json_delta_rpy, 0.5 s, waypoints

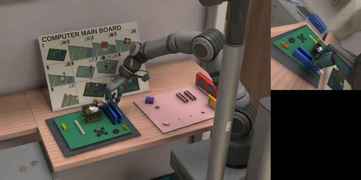R 418 303 935, -1 1 -100, 0 100 1, 0, tips 13 34 105, 14 44 105, 5 37 62. Base. Camera -859 780 1831, 78 -34 -52, -40 -92 1

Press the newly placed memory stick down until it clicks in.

{"arm": {"position": {"x": 0.1, "y": -0.3, "z": -8.5}, "rotation": {"roll": -0.7, "pitch": -0.3, "yaw": 0.0}, "thumb": {"thumb_x": 0.4, "thumb_y": 7.4, "thumb_z": -3.0}, "index": {"index_x": 1.2, "index_y": -7.8, "index_z": -2.3}, "middle": {"middle_x": 0.0, "middle_y": 0.1, "middle_z": -5.2}}, "base": {"forward": 0.0, "left": 0.1, "turn_left": 0.0}}
